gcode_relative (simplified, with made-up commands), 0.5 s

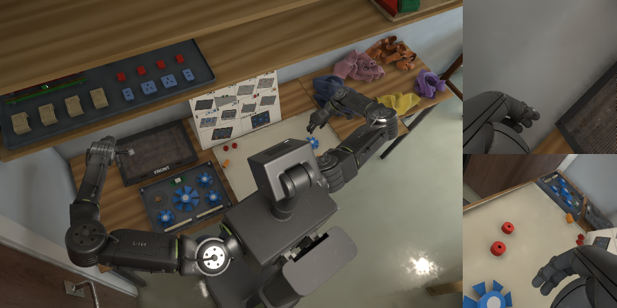R 335 -529 96, 0 0 -100, 18 98 0, 42, tips 12 12 104, 19 67 106, 6 67 106, -8 34 55, -18 33 50. L 603 277 282, 0 0 -100, -97 26 0, 81, tips 13 10 103, 18 -89 104, 3 -90 105, -11 -90 102, -24 -88 86. Base. Camera -79 295 1362, 36 -30 -88, -57 -82 4

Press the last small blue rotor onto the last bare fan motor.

T1 G91 G1 X-1.2 Y-0.4 Z0.2 A0.0 B0.0 C0.0 S42.5
T2 G91 G1 X-1.5 Y-0.5 Z0.9
M100 (base) -0.4 -0.4 0.0
